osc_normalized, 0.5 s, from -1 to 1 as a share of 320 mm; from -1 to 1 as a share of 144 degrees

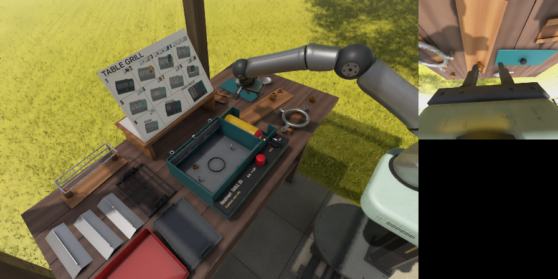R 713 20 113, 4 -53 -85, 100 9 -1, 45. Base. Camera 259 778 775, 48 -46 -75, -74 -66 -7

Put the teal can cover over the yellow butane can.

[0.356, -0.244, -0.079, -0.072, -0.031, 0.231, 0.19, 0.000, 0.000, 0.000]
